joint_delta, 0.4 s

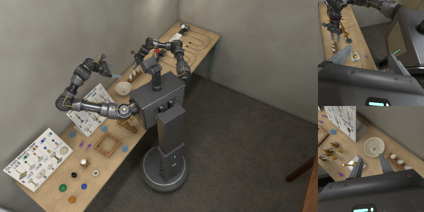R joints 88 33 -83 89 -59 7 -107, 629 -113 344, 21 57 -80, 96 -29 4, 46. L joints 112 54 -46 124 -63 53 -73, 320 160 687, -8 -78 -62, -99 15 -6, 110. Torso joints 934. Base. Camera -777 507 1752, 50 -31 -80, -57 -82 -4

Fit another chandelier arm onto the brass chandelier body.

R475424492546512501472500 L500501500500500501499500
